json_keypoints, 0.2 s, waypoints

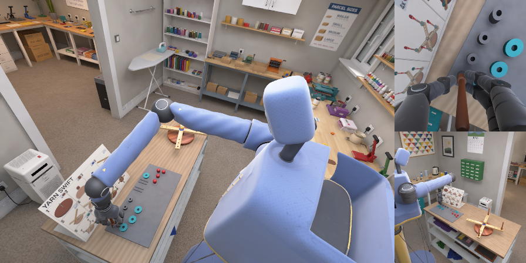R 591 352 50, 0 0 -100, -71 -71 0, 16, tips 0 -20 176, 15 18 178, -15 18 178. Base. Camera 89 475 1093, 40 -65 -65, -78 -61 13
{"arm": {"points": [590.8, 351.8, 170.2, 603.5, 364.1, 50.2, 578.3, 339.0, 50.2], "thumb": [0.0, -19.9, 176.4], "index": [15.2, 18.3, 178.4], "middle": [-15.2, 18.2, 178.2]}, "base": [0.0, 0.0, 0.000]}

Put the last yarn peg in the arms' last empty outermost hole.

{"arm": {"points": [590.7, 351.9, 170.3, 597.9, 358.6, 50.3, 583.7, 344.5, 50.3], "thumb": [0.0, -9.9, 172.0], "index": [15.2, 9.8, 174.9], "middle": [-15.2, 10.0, 174.7]}, "base": [-0.3, 0.7, 0.000]}
